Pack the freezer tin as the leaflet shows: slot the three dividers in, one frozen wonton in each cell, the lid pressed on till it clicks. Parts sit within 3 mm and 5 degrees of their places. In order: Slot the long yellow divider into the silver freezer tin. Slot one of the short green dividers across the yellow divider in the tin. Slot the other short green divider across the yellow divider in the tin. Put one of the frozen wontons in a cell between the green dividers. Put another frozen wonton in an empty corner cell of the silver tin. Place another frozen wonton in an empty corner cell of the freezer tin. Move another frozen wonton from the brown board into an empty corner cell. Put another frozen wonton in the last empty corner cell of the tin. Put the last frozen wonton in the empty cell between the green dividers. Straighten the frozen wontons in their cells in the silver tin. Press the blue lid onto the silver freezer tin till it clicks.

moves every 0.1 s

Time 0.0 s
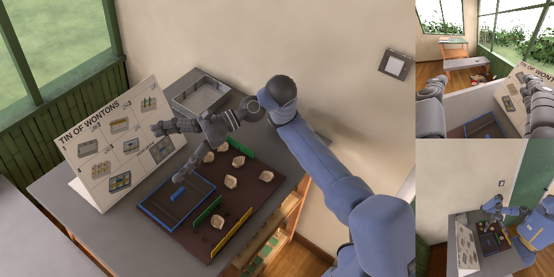C548 R477708430410529466464497593152t500408677i515590678m485590678e578766520

R501499498
B498497506
B493488520
R501498499 B486477538
B482470551
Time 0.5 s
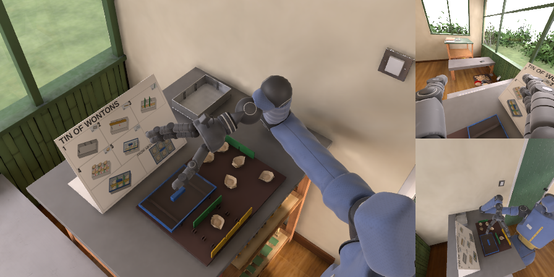C548 R476708423413529459456497590152t500408677i515590678m485590678e572766521

B481467555
B482469551
B485476541
B491486524
hold
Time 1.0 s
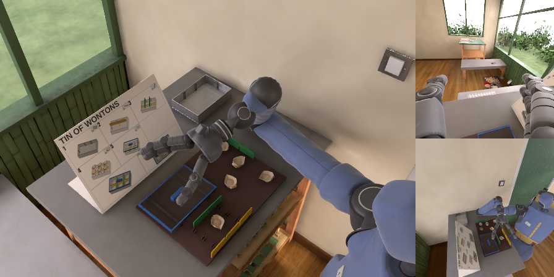C548 R475708411420529447444497583152t500408677i515590678m485590678e553766521

hold
hold
hold
hold
hold
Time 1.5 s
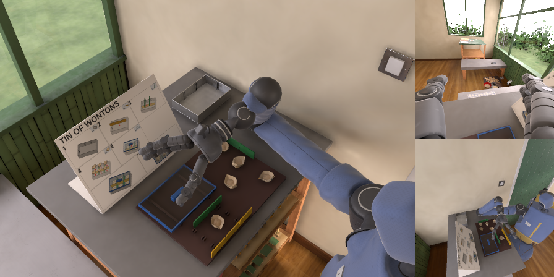C548 R475708411420529447444497583152t500408677i515590678m485590678e553766521

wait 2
R501497499
R501494499e504500502
R501490498e504496502
R501487498e504493501
R501485498e504491501
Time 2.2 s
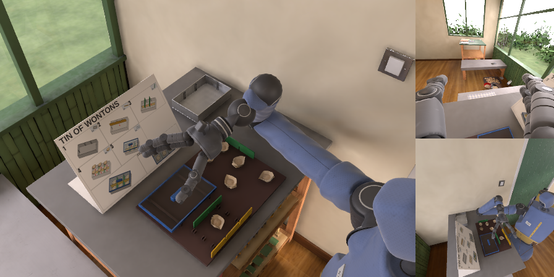C548 R475704411420529447444497583152t500408677i515590678m485590678e553762521

R501482499e504488502
R501479499e503485502
R501476498e502482501
R501475498e502481501
R501478498e503484501
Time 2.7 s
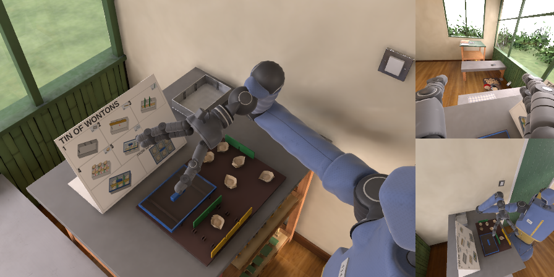C548 R475694411420529447444497583152t500408677i515590678m485590678e553751521

R501479499e504485501
R501477499e504484502
R501480498e504486502
R501482498e504488501
R501478498e504485501
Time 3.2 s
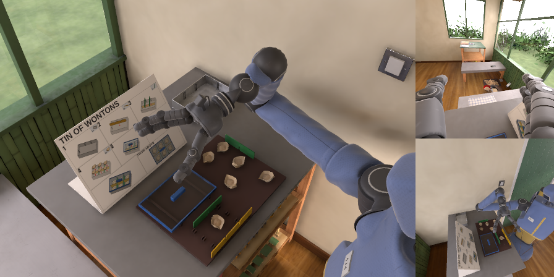C548 R475682411420529447444497583152t500408677i515590678m485590678e553740521

R501476498e504482502
R501479498e504484502
R501482498e504489502
R501480499e504487501
R501477499e504483502
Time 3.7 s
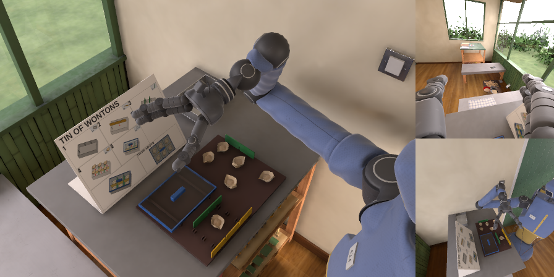C548 R475673411420529447444497583152t500408677i515590678m485590678e553729521

R501481498e504487502
R501484498e504490501
R501480498e504487501
R501476498e504483502
R501478498e504484502
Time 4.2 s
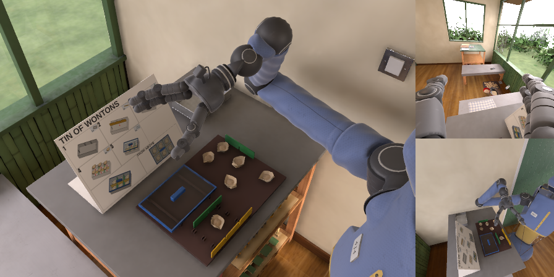C548 R475661411420529447444497583152t500408677i515590678m485590678e553719521

R501481498e505487502
R501479499e505485502
R501476499e504483502
R502479498e504486502
R502481497e504487501
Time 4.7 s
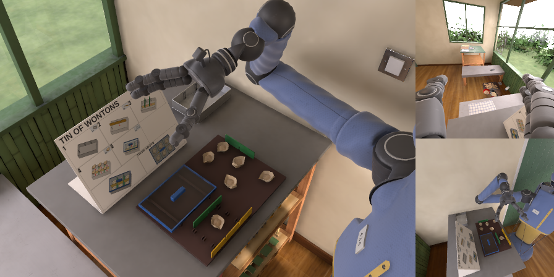C548 R475650411420529447444497583152t500408677i515590678m485590678e553708521

R501479498e504485501
R501476498e504483502
R501476498e504483502
R501477498e504484502
R501478498e504484502
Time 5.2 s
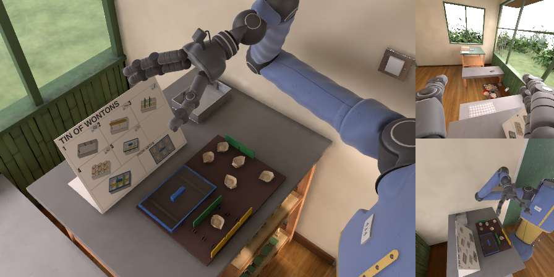C548 R475638411420529447444497583152t500408677i515590678m485590678e553696521

R501481498e505487502
R501479499e505486502
R501477498e504484502
R501480498e504486502
R501482498e504489502
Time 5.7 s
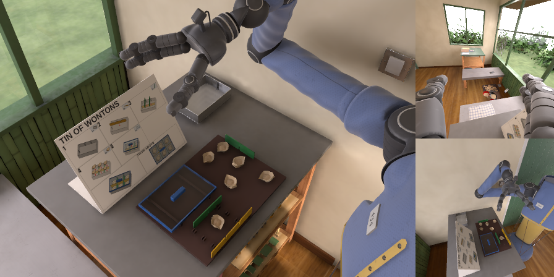C548 R475628411420529447444497583152t500408677i515590678m485590678e553685521

R501483498e505491502
R502480498e505487502
R502478498e504485502
R501480498e504487502
R501482498e504488501
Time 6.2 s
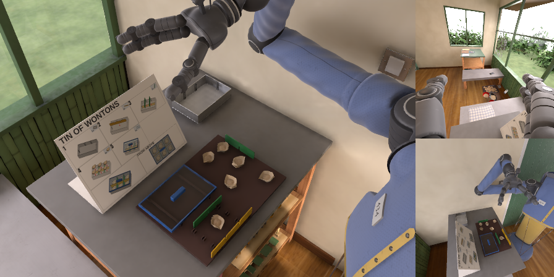C548 R475617411420529447444497583152t500408677i515590678m485590678e553675521

R501481498e505488502
R501482498e506488502
R501485498e507491503
R501488498e506495502
R501491498e505498502
